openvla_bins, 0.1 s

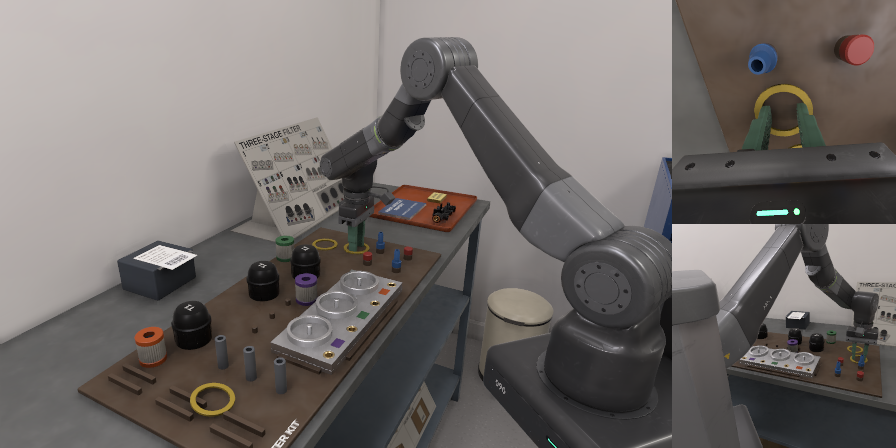R 53 53 1232, 0 92 38, -48 33 -81, 29. Base. Camera 543, 0 -92 -38

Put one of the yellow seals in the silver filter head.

128 120 123 128 128 128 71 128 128 128
